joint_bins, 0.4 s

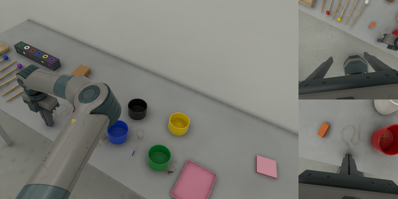R joints 103 30 -114 90 102 -73 83, 663 -176 812, 0 0 -100, -45 -89 0, 3. L joints 113 20 -94 81 -70 97 -119, 644 80 1038, 0 0 -100, 0 -100 0, 128. Torso joints 572. Camera 54 -502 1630, 67 -10 -74, -7 -100 7

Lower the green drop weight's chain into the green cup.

135 130 131 128 131 122 126 0 128 128 128 128 128 128 128 255 128
